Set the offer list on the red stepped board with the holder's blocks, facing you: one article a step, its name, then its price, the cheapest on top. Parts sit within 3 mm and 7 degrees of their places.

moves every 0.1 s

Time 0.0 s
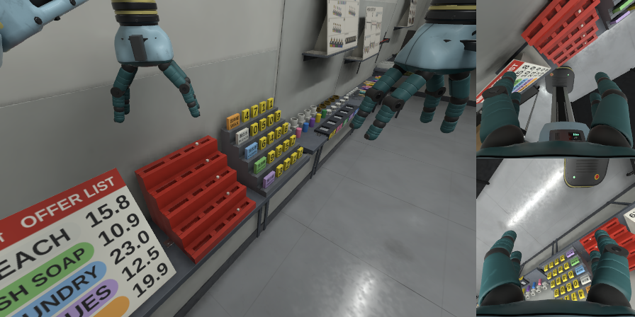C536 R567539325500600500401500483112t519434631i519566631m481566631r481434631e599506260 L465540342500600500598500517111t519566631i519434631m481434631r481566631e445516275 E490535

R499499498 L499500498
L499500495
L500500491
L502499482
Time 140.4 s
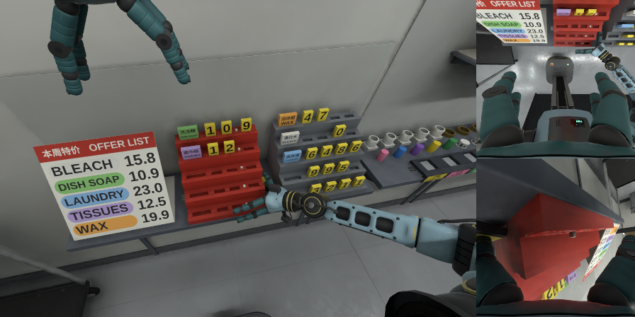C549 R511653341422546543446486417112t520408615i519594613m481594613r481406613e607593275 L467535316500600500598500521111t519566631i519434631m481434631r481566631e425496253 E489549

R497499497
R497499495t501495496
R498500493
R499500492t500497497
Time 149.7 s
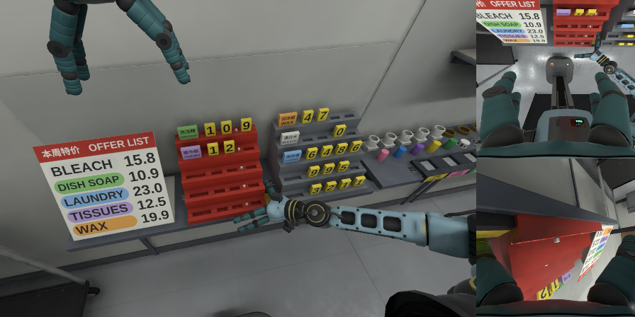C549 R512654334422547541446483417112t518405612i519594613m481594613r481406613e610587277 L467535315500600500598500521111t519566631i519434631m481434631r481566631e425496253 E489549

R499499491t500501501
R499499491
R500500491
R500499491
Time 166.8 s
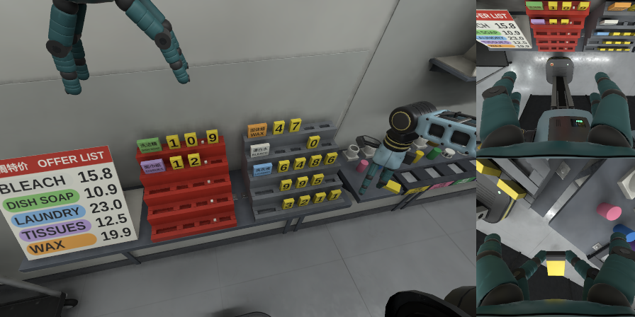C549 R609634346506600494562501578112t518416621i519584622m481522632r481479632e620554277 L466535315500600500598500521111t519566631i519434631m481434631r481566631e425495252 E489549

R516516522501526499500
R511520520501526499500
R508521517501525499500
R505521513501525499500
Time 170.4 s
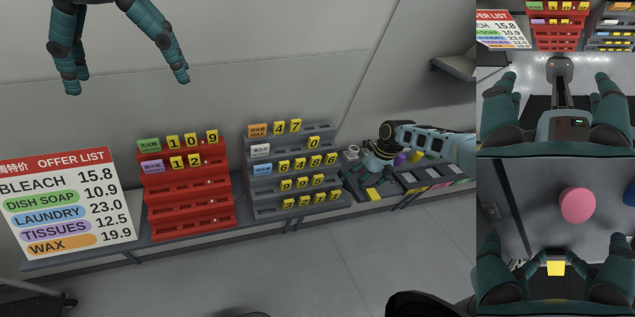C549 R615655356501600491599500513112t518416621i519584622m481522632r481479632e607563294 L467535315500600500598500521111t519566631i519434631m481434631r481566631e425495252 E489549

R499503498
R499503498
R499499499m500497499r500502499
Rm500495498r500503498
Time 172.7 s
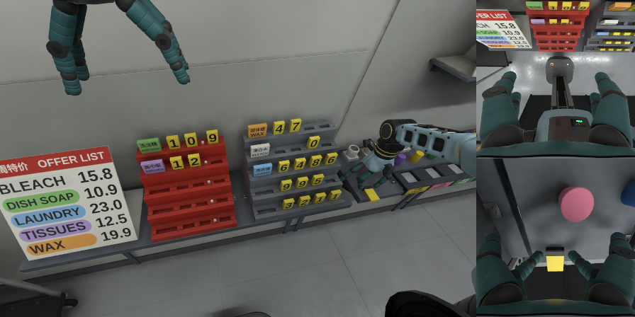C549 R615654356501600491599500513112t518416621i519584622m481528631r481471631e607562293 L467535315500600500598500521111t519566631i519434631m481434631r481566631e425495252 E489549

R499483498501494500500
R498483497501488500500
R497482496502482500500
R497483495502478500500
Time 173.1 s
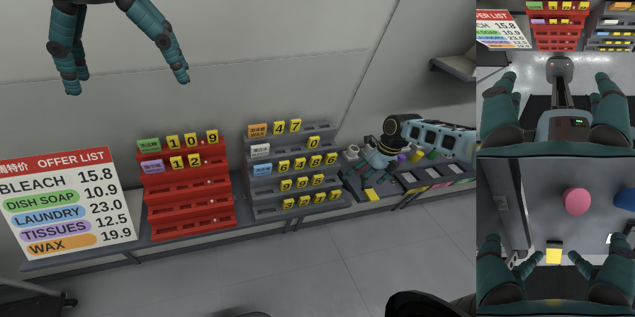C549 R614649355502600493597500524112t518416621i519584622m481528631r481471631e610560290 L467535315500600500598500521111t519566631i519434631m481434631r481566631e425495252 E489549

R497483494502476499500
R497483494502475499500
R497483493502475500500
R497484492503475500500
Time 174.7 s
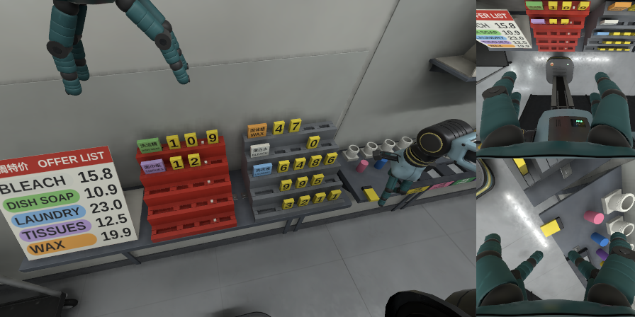C549 R614632342505597522524478594112t518416621i519584622m481528631r481471631e626557257 L466535315500600500598500521111t519566631i519434631m481434631r481566631e425495253 E489549

R501496478510478495500
R501498478512479494500
R501499478512480494500
R501500478512480493500
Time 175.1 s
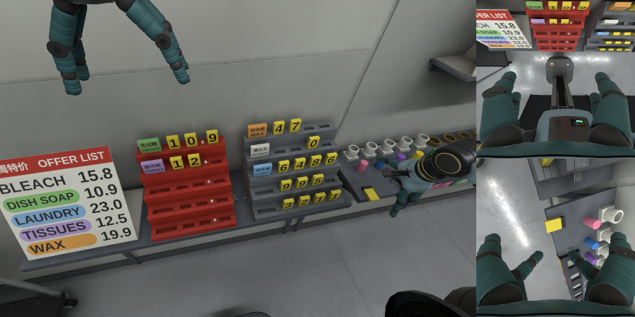C549 R615632336504594535500465594112t518416621i519584622m481528631r481471631e627560244 L466535315500600500598500521111t519566631i519434631m481434631r481566631e425495253 E489549

R501501478512479493500
R502502479513479493500
R502503479513479494500
R502505479513480493500e491500463
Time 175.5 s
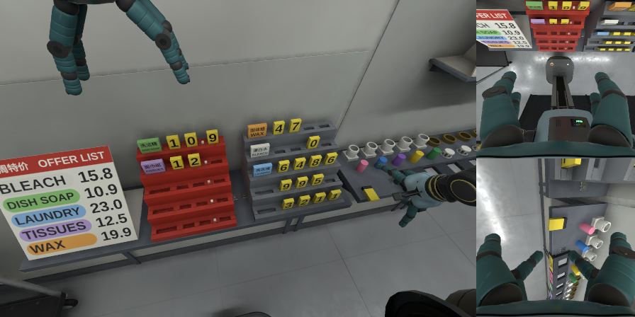C549 R616632330501588548475453585112t518416621i519584622m481528631r481471631e625560231 L466535316500600500598500521111t519566631i519434631m481434631r481566631e425496253 E489549

R502507479513480493500e490501467
R502508480514481491500
R502510481515483490500
R502511482516484490500
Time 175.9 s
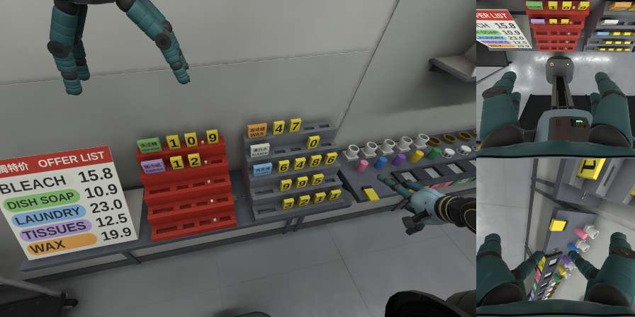C549 R616635324497579561454445570112t518416621i519584622m481528631r481471631e622560221 L466535316500600500598500521111t519566631i519434631m481434631r481566631e425496253 E489549

R502512483516484490500
R502513484516484489500
R502514485516484489500
R501515486517485489500
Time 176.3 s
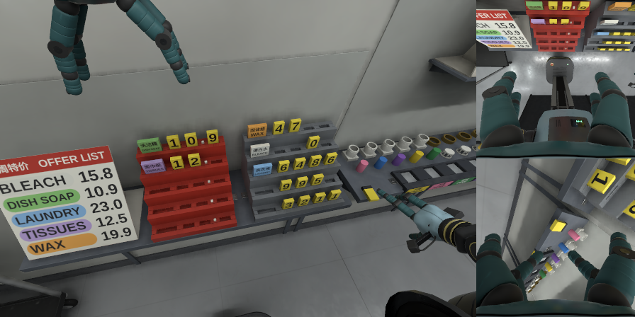C549 R617638320494569572438441552112t518416621i519584622m481528631r481471631e621557217 L466535316500600500598500521111t519566631i519434631m481434631r481566631e425496253 E489549

R501516488517486488500
R501517489518487488500
R500517491518488488500
R499515492516489489500e501516506
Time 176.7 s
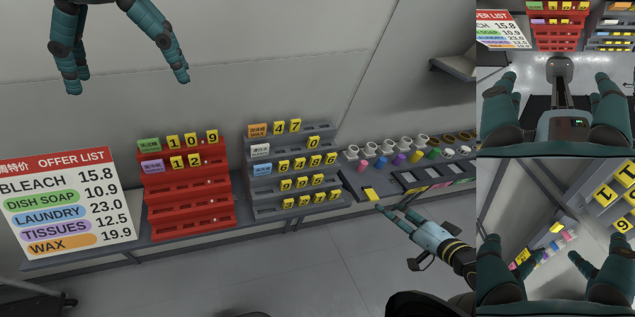C549 R618644317490553584423442527112t518416621i519584622m481528631r481471631e620560217 L466535316500600500598500521111t519566631i519434631m481434631r481566631e425496253 E489549

R498511495514490491500e516490539
R500510496512493491500e524475570
R502510497510495492500e523475581
R503509498509497492500e513488568
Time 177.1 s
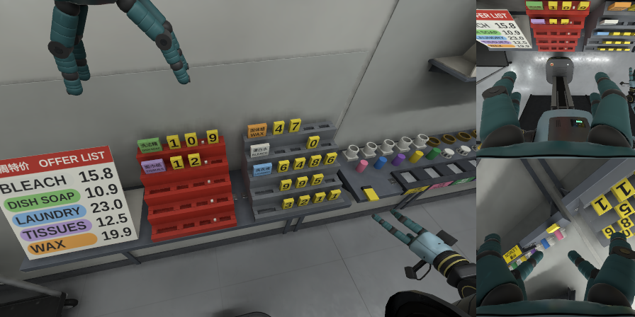C549 R617647316485542590416447510112t518416621i519584622m481528631r481471631e626556233 L466535316500600500598500521111t519566631i519434631m481434631r481566631e425496253 E489549

R502506499e505498543
hold
R499500498
hold
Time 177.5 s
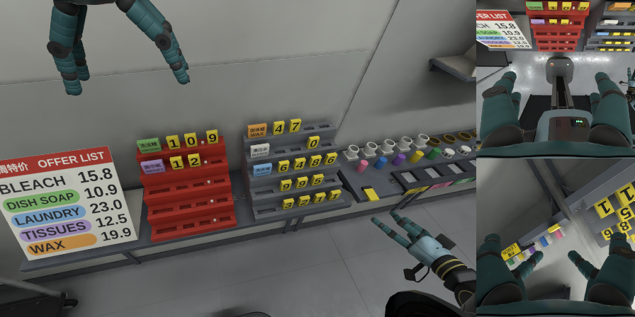C549 R618649315486538592413451507112t518416621i519584622m481528631r481471631e627555243 L466535316500600500598500521111t519566631i519434631m481434631r481566631e425495253 E489549

hold
hold
hold
hold
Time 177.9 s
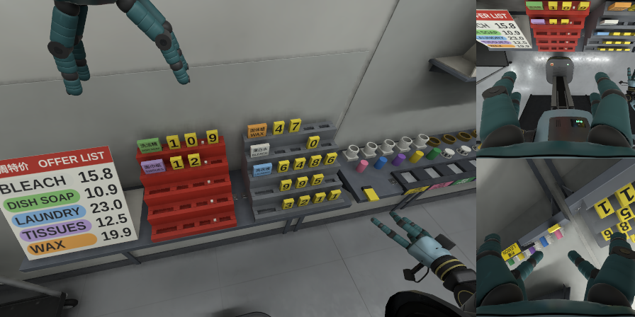C549 R618649315486538592413451507112t518416621i519584622m481528631r481471631e627555243 L466535316500600500598500521111t519566631i519434631m481434631r481566631e425496253 E489549

R499503500501500499500
R499507502503500497500
R499512504507499493500
R500515506510498490500
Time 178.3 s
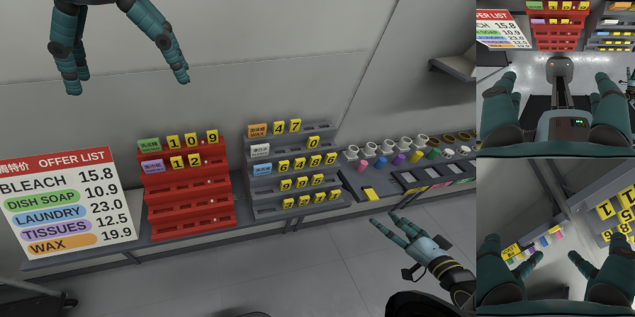C549 R618651316486535593412453505112t518416621i519584622m481528631r481471631e627557250 L466535316500600500598500521111t519566631i519434631m481434631r481566631e425496253 E489549

R500516507513498486500
R500516508515498484500
R499514508516498482500e482541540
R499513509517498482500e480542531
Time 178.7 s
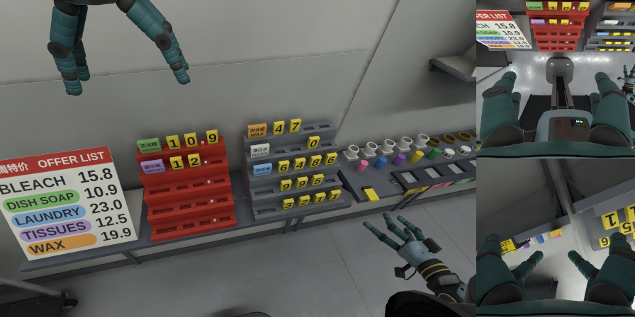C549 R619656319488523597405468496112t518416621i519584622m481528631r481471631e623567266 L466535316500600500598500521111t519566631i519434631m481434631r481566631e425495253 E489549

R498513509517498482500e481543519
R498512511517499483500e480542513
R499511512516499484500e481540506
R499510513515499485500e482536501
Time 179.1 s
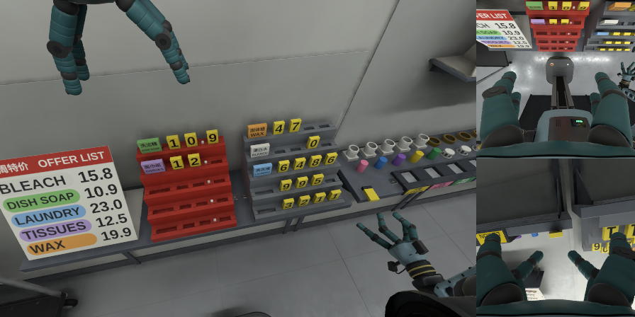C549 R619660323488507599401488489112t518416621i519584622m481528631r481471631e617580272 L466535316500600500598500521111t519566631i519434631m481434631r481566631e425495253 E489549

R497509516511499489500e486530498
R496509518507500492500e488523498
R497507517e493514498
R498504513
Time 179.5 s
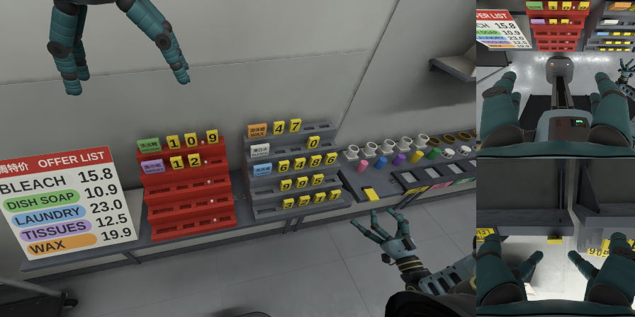C549 R618663328487498599401499487112t518416621i519584622m481528631r481471631e612588271 L466535316500600500598500521111t519566631i519434631m481434631r481566631e425495253 E489549

R498502507
R499500503
hold
hold
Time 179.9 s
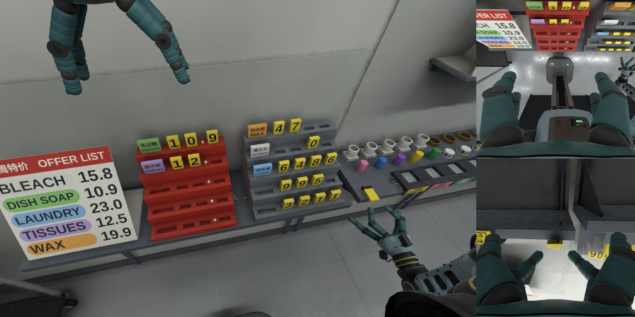C549 R618663330487498599401500487112t518416621i519584622m481528631r481471631e612589271 L466535316500600500598500521111t519566631i519434631m481434631r481566631e425495253 E489549

hold
R499499503501500500500
R499498508
R498498513
R498498516
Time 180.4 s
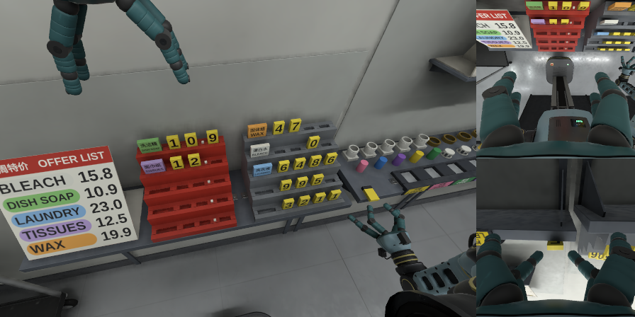C549 R617663332487498599401500487112t518416621i519584622m481528631r481471631e612589272 L466535316500600500598500521111t519566631i519434631m481434631r481566631e425495253 E489549

R498498516
R498498514
R498499511
R498499507
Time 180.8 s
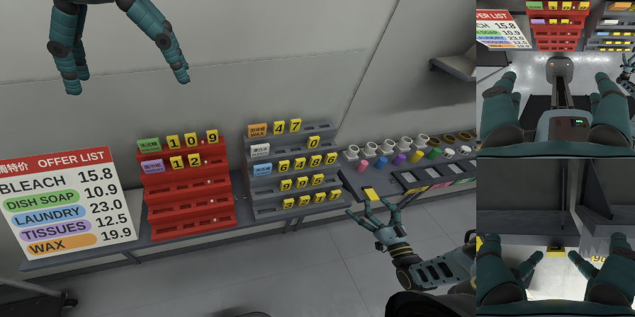C549 R617663337487497599401500487112t518416621i519584622m481528631r481471631e611589273 L466535316500600500598500521111t519566631i519434631m481434631r481566631e425495253 E489549

R499499504
hold
hold
hold
Rm500492500r500507500
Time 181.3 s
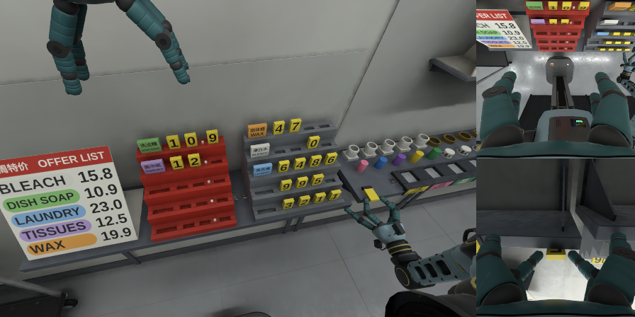C549 R617663339487497599401500487112t518416621i519584622m481528631r481471631e610590273 L466535315500600500598500521111t519566631i519434631m481434631r481566631e425495253 E489549

Rr500509500
hold
Rm500496500
Rm500494500r500506500
Rm500491499r500509499
Rm500489498r500510499
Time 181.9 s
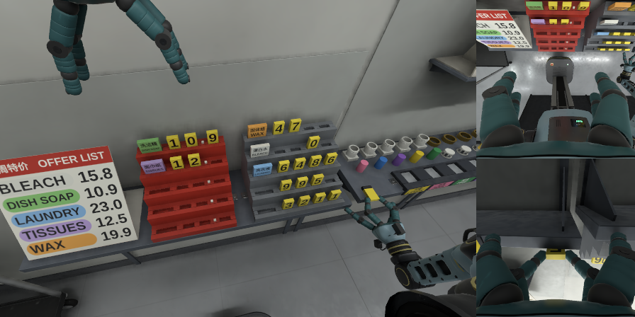C549 R617663339487498599401500487112t518416621i519584622m481522632r481478632e610590273 L466535316500600500598500521111t519566631i519434631m481434631r481566631e425495253 E489549

Rm500487497r500512498
Rm500486496r500514496
hold
hold
hold
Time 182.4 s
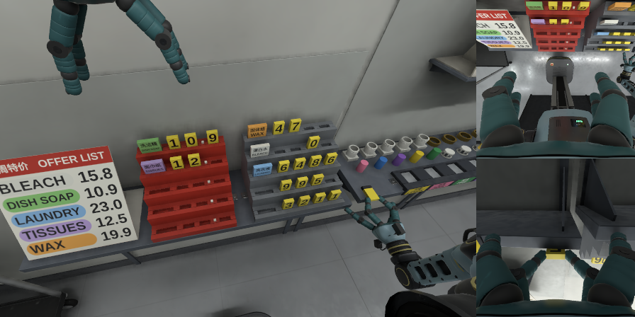C549 R617663339487498599401500487112t518416621i519584622m481521632r481478633e611590273 L466535316500600500598500521111t519566631i519434631m481434631r481566631e425495253 E489549

Re504501490
R499499498e507502483
Re508503478
Re507503478
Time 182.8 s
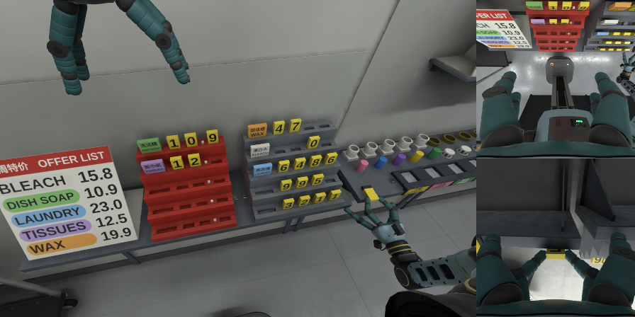C549 R617663339487498599401500487112t518416621i519584622m481521632r481478632e612590269 L466535315500600500598500521111t519566631i519434631m481434631r481566631e425495253 E489549

Re505504478
Re504505479
Re503506478
R500499499e502507478
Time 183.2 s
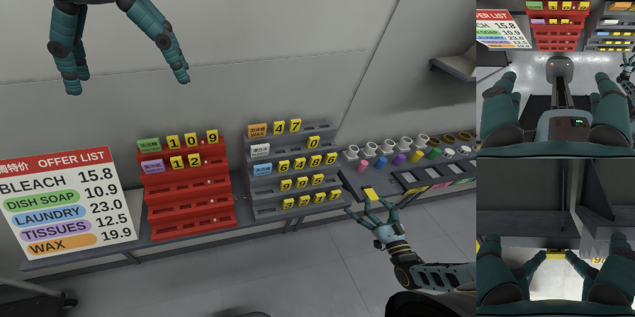C549 R617663339487498599401500487112t518416621i519584622m481521632r481478632e614591263 L466535316500600500598500521111t519566631i519434631m481434631r481566631e425496253 E489549

Re500508477
Re498509477
Re497510476
Re495511476
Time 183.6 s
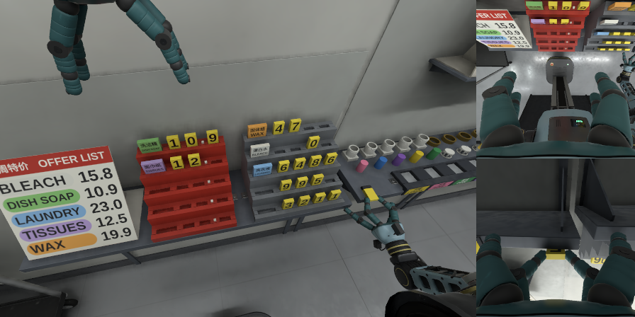C549 R616663339487498599401500487112t518416621i519584622m481521632r481478632e614594255 L466535316500600500598500521111t519566631i519434631m481434631r481566631e425496253 E489549

Re493512476
Re491513476
Re489515476
Re486516477
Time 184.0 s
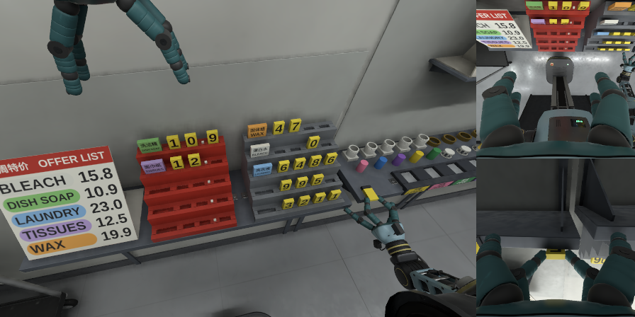C549 R616663339487498599401500487112t518416621i519584622m481521632r481478632e611598248 L466535316500600500598500521111t519566631i519434631m481434631r481566631e425496253 E489549

Re484517478
Re481518480
Re480518482
R501497498e482515484
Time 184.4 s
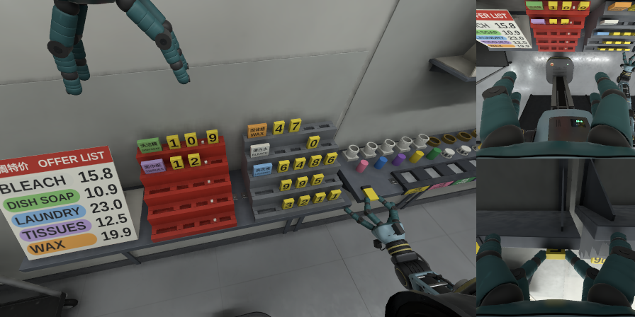C549 R616663339487497599401500487112t518416621i519584622m481521632r481478632e606604241 L466535316500600500598500521111t519566631i519434631m481434631r481566631e425496253 E489549

R501492496e490507484
R500483494e499497479
R497470491499501500500
R493458487497502500500
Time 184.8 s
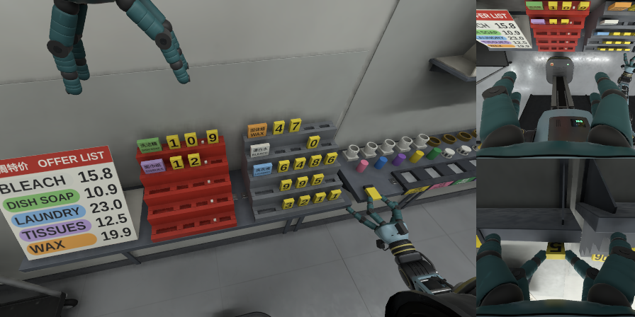C549 R617658338487498599401500487112t518416621i519584622m481521632r481478632e605604234 L467535316500600500598500521111t519566631i519434631m481434631r481566631e425495253 E489549

R487447484492505501500
R481443483487507501500
R476446483483509502500
R473452485481510502500
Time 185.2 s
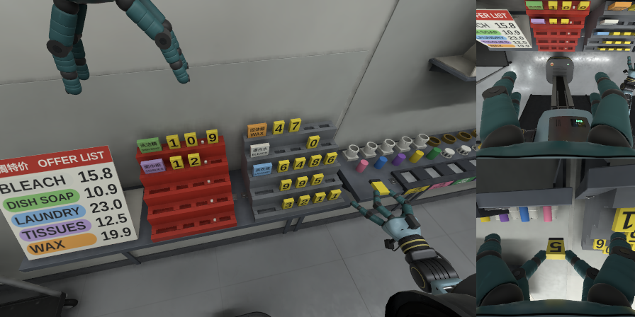C549 R612643333495511599400497495112t518416621i519584622m481521632r481478632e605594216 L466535316500600500598500521111t519566631i519434631m481434631r481566631e425496253 E489549

R472459487480511502500
R471464490480511501500
R471469491479511501500
R474476496479511501500
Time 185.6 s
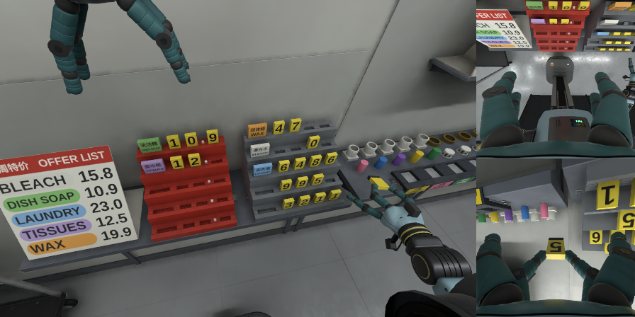C549 R604631330507533594400496508112t518416621i519584622m481521632r481478632e592597204 L467535316500600500598500521111t519566631i519434631m481434631r481566631e425496253 E489549

R481488505479512502500
R485498515478512502500e473543539
R484501523478513503500e482543555
R481496525478511502500e491537564
